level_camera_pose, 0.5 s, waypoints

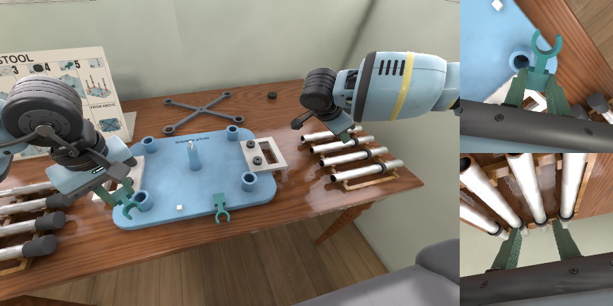R 332 361 411, 63 76 15, -24 0 97, 45. L -233 342 193, 0 100 -1, -67 -1 -74, 27. Base. Camera 448, 0 74 67, 100 0 0
R583590353563576515476500597045 L442586298500600499433499426027 B500500500

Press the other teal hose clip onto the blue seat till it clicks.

L468596300500600499402500478000
